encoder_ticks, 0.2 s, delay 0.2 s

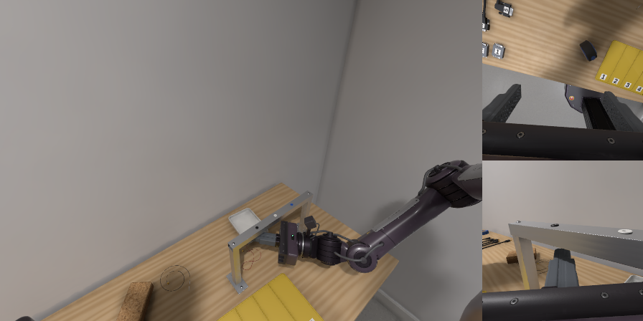R joints 22 50 -83 95 48 11 49, 508 -114 140, 84 53 6, 54 -84 0, 0. L joints -23 129 27 115 -71 31 138, 424 320 344, 0 0 -100, 0 -100 0, 110. Torso joints 811. Base. Camera 245 194 671, 59 -60 -55, -73 -68 -4
2299,2617,1103,3130,2594,2168,2609,0,1784,3519,2356,3361,1237,2400,3617,110,811,0,0,2048

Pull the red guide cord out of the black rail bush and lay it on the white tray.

2300,2617,1103,3130,2589,2165,2610,0,1783,3519,2356,3360,1237,2400,3617,110,811,0,0,2048
